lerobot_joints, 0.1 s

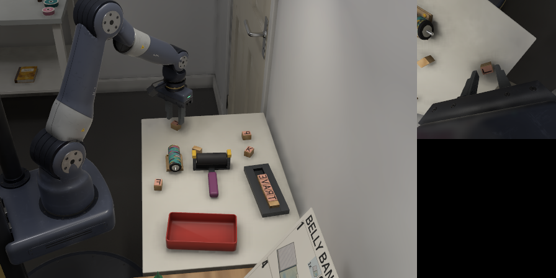R joints -21 35 91 0 55 -5, 468 161 44, -1 0 -100, -43 90 1, 39. Torso joints 416. Base. Camera -64 -1048 1000, 37 69 -62, 88 -47 1
{"j1.pos": -21.3, "j2.pos": 34.8, "j3.pos": 90.7, "j4.pos": 0.5, "j5.pos": 55.0, "j6.pos": -4.6, "grip.pos": 35, "t1.pos": 415.6, "forward.pos": 0.0, "left.pos": 0.0, "turn_left.pos": 0.0}

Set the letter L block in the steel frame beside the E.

{"j1.pos": -21.4, "j2.pos": 36.0, "j3.pos": 91.2, "j4.pos": 0.5, "j5.pos": 53.3, "j6.pos": -4.5, "grip.pos": 35, "t1.pos": 415.6, "forward.pos": 0.0, "left.pos": -0.1, "turn_left.pos": 0.0}
